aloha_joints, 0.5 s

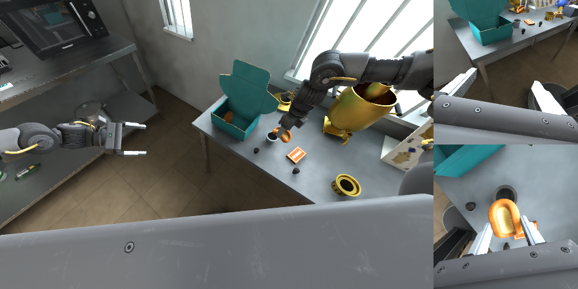R joints 100 48 -113 110 -72 0 -60, 485 -340 913, 2 1 -100, 52 -86 0, 56. L joints 81 69 -111 107 -15 29 -136, 480 268 935, 18 -86 -48, -98 -10 -18, 110. Torso joints 745. Base. Camera 119 -6 1427, 53 -5 -85, -9 -100 0
[1.421, 1.203, -1.937, 1.870, -0.258, 0.509, -2.371, 1.00, 1.742, 0.839, -1.970, 1.922, -1.253, 0.001, -1.052, 0.51, 0.745, 0.000, 0.000, 0.000]

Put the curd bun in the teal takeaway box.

[1.418, 1.202, -1.938, 1.868, -0.255, 0.510, -2.373, 1.00, 1.783, 0.512, -1.975, 1.721, -1.219, 0.123, -0.851, 0.51, 0.747, 0.000, 0.000, 0.000]
